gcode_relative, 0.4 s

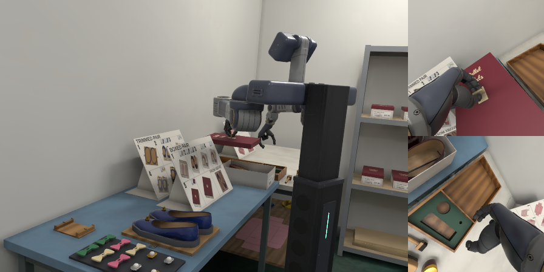R 600 -510 175, -22 -39 -89, 79 46 -39, 58, tips 15 10 124, 24 84 126, 7 83 125, -10 41 66, -22 39 59. L 571 -172 259, 11 -6 -99, -87 -50 -7, 2, tips 15 -38 124, 24 -56 125, 6 -56 125, -10 -42 59, -21 -40 53. Base. Camera -835 1096 553, 78 -60 -16, -60 -80 6

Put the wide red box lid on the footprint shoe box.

T1 G91 G1 X0.0 Y0.0 Z0.0 A0.0 B0.0 C0.0 S58.1
T2 G91 G1 X-34.6 Y-6.3 Z-74.2 A0.2 B0.1 C-0.4 S0.0
T2 M100 (thumb) -0.2 1.0 0.9
T2 M100 (index) -0.4 2.0 -0.7
T2 M100 (middle) 0.2 1.1 -0.7
